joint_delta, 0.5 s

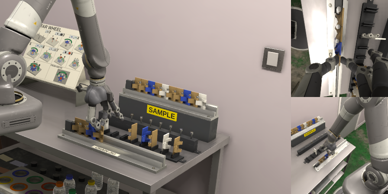R joints 2 27 8 130 -16 17 -1, 496 51 97, 14 3 -99, 96 23 14, 0, tips 0 -11 175, 30 94 177, 0 9 177, -30 101 174. Torso joints 864. Base. Camera -623 -1369 775, 66 69 -29, 74 -67 8

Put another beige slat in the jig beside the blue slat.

R506488506501500513493506t500495500i500500500m500505500r500501500 B500500500
